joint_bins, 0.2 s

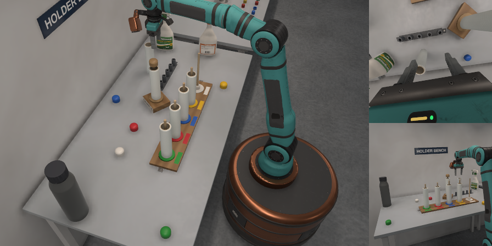R joints 16 13 79 0 87 -16, 766 -207 251, 0 0 -100, 1 100 0, 70. Base. Camera 304 1065 1145, 16 -65 -74, -97 -25 1

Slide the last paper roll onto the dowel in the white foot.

133 142 111 128 131 123 163 128 128 128
